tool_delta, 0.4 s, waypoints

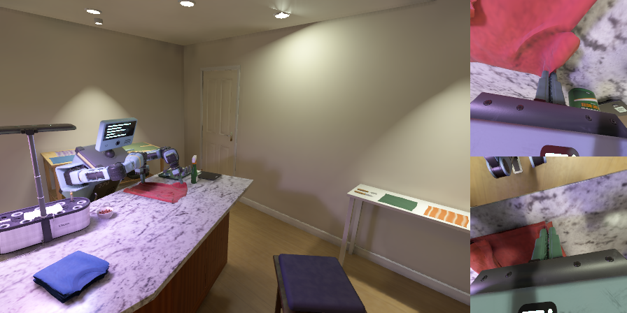R -704 701 1793, 1 100 2, 34 -2 94, 4. L -387 679 1753, 34 94 6, -13 -2 99, 3. Base. Camera 727, 1 25 97, 100 -5 0

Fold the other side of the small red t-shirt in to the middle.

R500490484495500500499 L501475464501500514497 B500500500
